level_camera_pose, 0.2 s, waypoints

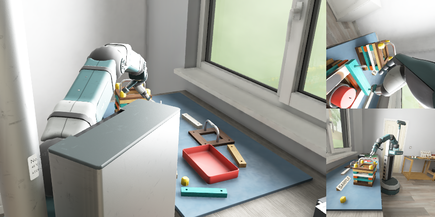R -56 521 1376, 48 84 24, -45 0 89, 23, tips 15 21 124, 15 73 125, 6 43 74. Base. Camera 714, 1 38 92, 100 -3 0
R486630594548584524455500589023t500500500i500500500m500500500 B500500500

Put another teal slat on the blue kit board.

hold
